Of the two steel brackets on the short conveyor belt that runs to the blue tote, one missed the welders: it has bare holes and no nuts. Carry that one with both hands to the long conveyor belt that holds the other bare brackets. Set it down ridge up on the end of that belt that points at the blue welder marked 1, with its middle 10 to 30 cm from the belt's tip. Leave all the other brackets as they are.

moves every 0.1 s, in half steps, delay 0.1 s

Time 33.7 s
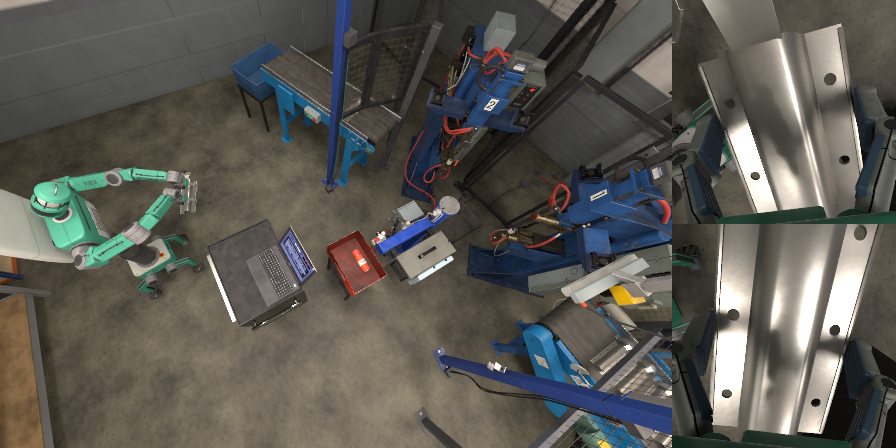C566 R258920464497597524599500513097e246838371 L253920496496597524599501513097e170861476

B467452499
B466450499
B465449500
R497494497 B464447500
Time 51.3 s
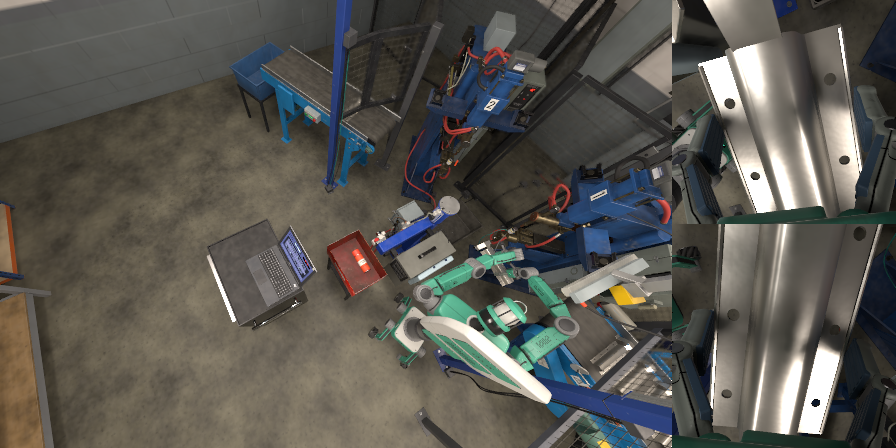C566 R832920345491597523595501533097e839838252 L821920376491597523595502533097e743862338

hold
hold
hold
hold
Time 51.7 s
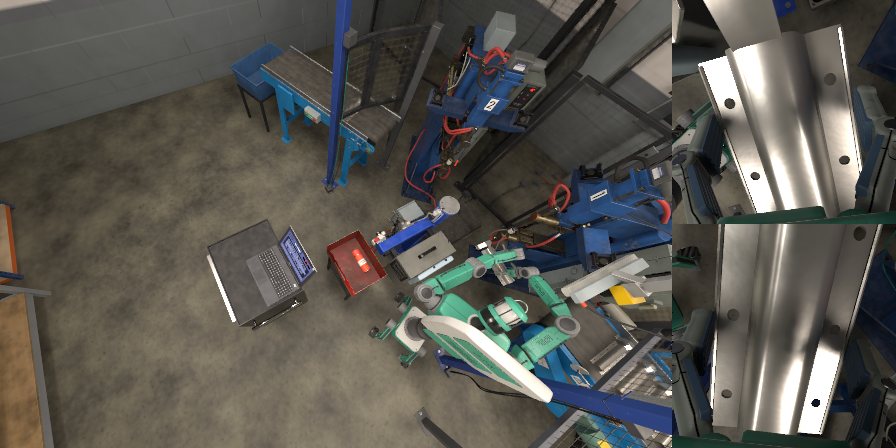C566 R833919346491597523595501533097e840838252 L821920376491597523594501533097e744862338

hold
hold
R497500497 L490500495
R496512498e501526504 L489512496e505532493
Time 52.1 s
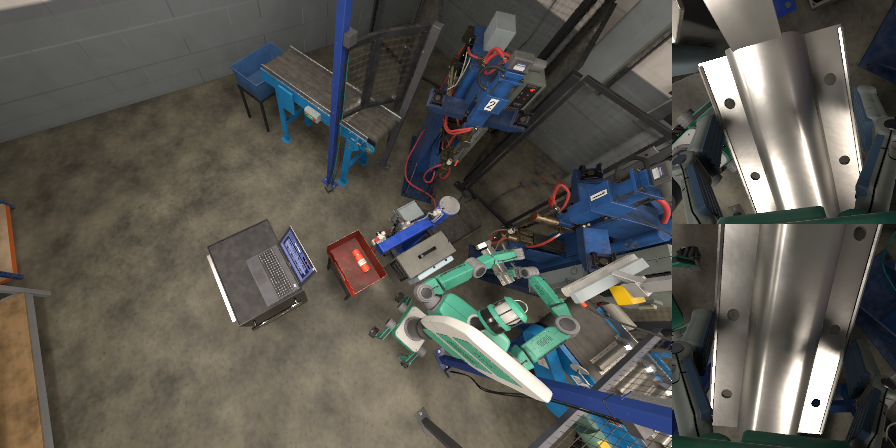C566 R833920346491597523595501533097e840838252 L821920376491597523594501533097e744863338

R496528498e501542504 L489528496e503544497
R496538498e501550504 L489538496e503552497
R496532498e500546506 L489532496e503550495
R496518498e500538503 L489518496e503542495
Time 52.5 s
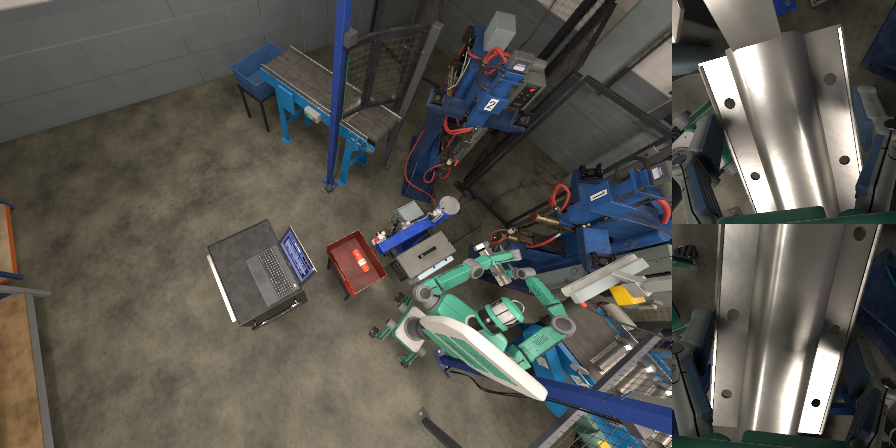C566 R833928346491597523594501533097e840846253 L821929376491597523594502533097e744870338

Le502526493
hold
hold
hold
